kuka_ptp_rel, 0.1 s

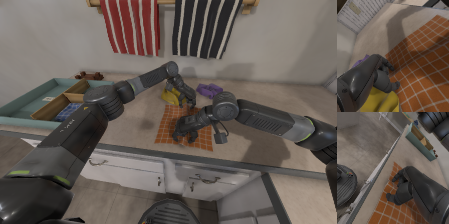R joints 82 38 -79 117 91 -61 -11, 356 -14 15, 1 0 -100, 3 100 0, 24, tips 14 20 124, 15 76 125, 7 43 73, -10 40 66, -22 40 59. L joints 88 9 -82 49 113 -71 -57, 575 -23 15, 0 0 -100, 3 100 0, 24, tips 15 -19 125, 15 -72 125, 6 -44 73, -10 -40 66, -21 -39 59. Torso joints 302. Base. Head 8 42. Camera 91 11 431, 71 10 -69, 14 -99 0

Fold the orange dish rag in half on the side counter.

R: PTP_REL {A1 0.01, A2 -0.02, A3 -0.01, A4 0.03, A5 -0.03, A6 0.00, A7 0.05}
R: GRIP(0.0)
R: SET_thumb({thumb_x 0.9, thumb_y 7.8, thumb_z -2.0})
R: SET_index({index_x 1.9, index_y -7.7, index_z -2.0})
R: SET_middle({middle_x 0.0, middle_y -0.6, middle_z -1.6})
R: SET_ring({ring_x 0.0, ring_y -0.3, ring_z -1.9})
R: SET_little({little_x 0.2, little_y 0.8, little_z -1.6})
L: PTP_REL {A1 0.00, A2 0.06, A3 0.00, A4 0.10, A5 -0.01, A6 0.02, A7 0.04}
L: GRIP(0.0)
L: SET_thumb({thumb_x 0.0, thumb_y -8.8, thumb_z -1.7})
L: SET_index({index_x 1.0, index_y 7.7, index_z -1.9})
L: SET_middle({middle_x 0.0, middle_y -0.8, middle_z -3.6})
L: SET_ring({ring_x 0.0, ring_y 0.0, ring_z -2.0})
L: SET_little({little_x 0.5, little_y 0.1, little_z -2.7})
